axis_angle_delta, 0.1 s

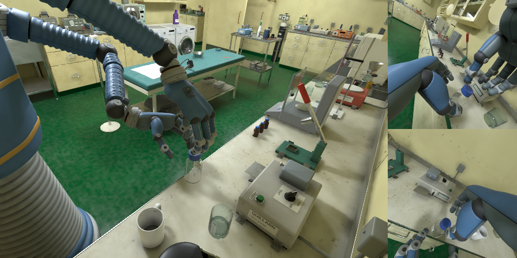R 867 -92 1081, 0 0 -100, 65 -76 0, 61, tips 27 32 198, 37 118 199, 7 118 199, -22 119 194. L 821 -37 1000, 57 -68 -47, -77 -64 0, 99, tips 26 -12 198, 37 -137 200, 7 -137 200, -22 -138 194. Camera 801 -706 1541, 8 83 -56, 100 -5 6

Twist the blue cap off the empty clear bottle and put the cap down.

right position: 0.2 -0.1 -2.0; gripper: 5.5; thumb: 0.0 0.3 0.0; index: 0.0 -0.2 0.0; middle: 0.0 -0.2 0.0; ring: 0.0 -0.3 0.0
left position: 1.4 -1.9 -1.6; gripper: 8.6; thumb: 0.0 -0.6 0.0; index: 0.0 0.7 0.0; middle: 0.0 0.5 0.0; ring: 0.0 0.5 0.0
